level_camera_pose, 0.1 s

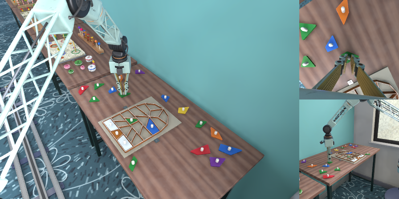R -175 827 1030, 0 100 0, 100 0 -1, 14. Base. Camera 863, 0 66 75, 100 0 0
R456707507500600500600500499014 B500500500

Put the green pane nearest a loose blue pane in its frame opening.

R456706507500600500600500499009
